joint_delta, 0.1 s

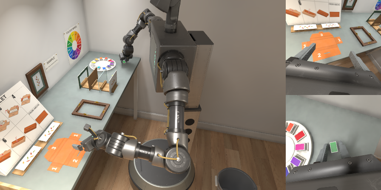R joints 41 87 -88 107 -40 -51 -7, 300 -682 26, 19 -57 -80, -95 -32 0, 34. L joints 0 56 -3 114 -48 -6 -126, 498 342 141, 61 -58 -54, -70 -72 -2, 110. Torso joints 790. Base. Camera 288 1065 961, -8 -79 -61, -100 8 3

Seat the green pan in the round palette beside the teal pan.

R500500500501499499502484
